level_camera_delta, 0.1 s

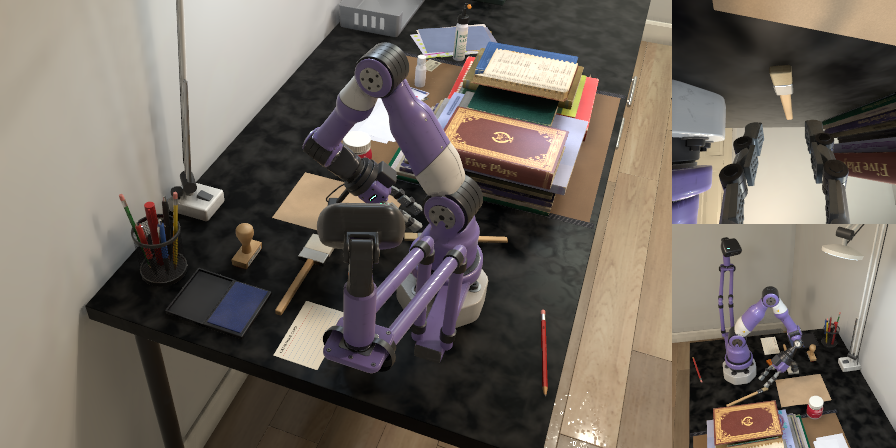R 138 894 1038, 75 66 -5, 9 -1 100, 34. Camera 950, 0 66 75, 100 0 0

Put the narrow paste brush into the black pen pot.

R502504501499496497500
